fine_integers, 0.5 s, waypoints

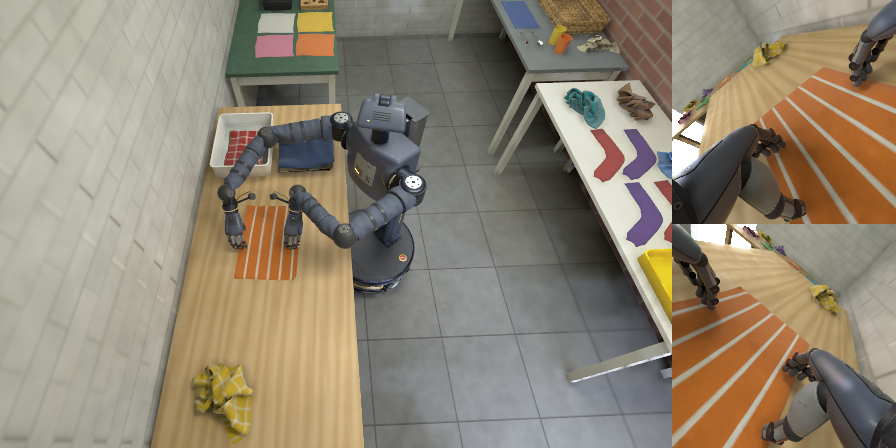R 671 -158 29, -6 6 -100, 50 87 2, 79, tips 15 0 125, 21 93 126, 4 94 126, -13 95 121, -28 95 107. L 508 -31 30, 7 -5 -100, -72 -69 -1, 79, tips 15 0 124, 21 -94 126, 4 -94 126, -13 -94 122, -28 -95 107. Base. Camera 827 735 1423, -32 -42 -85, -79 61 -1
67094,-15849,2905,-7940,-29597,-560,7903,1528,-43,12452,2092,9349,12554,385,9372,12583,-1281,9460,12130,-2759,9532,10671,50845,-3092,2983,28694,-12209,1271,7899,1495,4,12410,2084,-9384,12550,383,-9406,12561,-1258,-9417,12164,-2754,-9546,10683,0,0,0

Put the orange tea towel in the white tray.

67041,-15865,1670,-7920,-29510,-550,7868,1534,-34,12455,2088,9417,12535,387,9390,12584,-1275,9381,12209,-2745,9568,10737,50874,-3112,1877,28690,-12202,1275,7840,1504,-12,12392,2080,-9415,12525,385,-9422,12562,-1257,-9432,12163,-2751,-9565,10691,-2,1,2
